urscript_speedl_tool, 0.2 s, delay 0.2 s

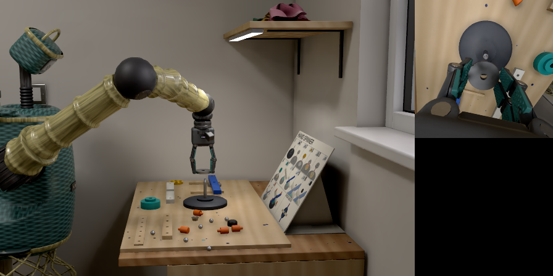R -17 378 1900, 1 100 1, -100 1 -7, 54. Camera 519, 0 14 99, 100 1 0

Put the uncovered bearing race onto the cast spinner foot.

speedl(in_tool([0.011, -0.001, 0.045, 0.00, 0.00, 0.00]), a=5)
rq_move(143)
